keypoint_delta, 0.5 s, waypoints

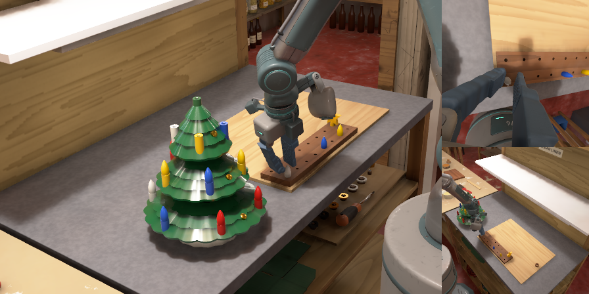R 108 635 1188, 10 95 29, 79 -26 56, 20. Camera 690, -3 45 89, 100 6 0

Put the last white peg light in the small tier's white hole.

R499516498508497507491502495
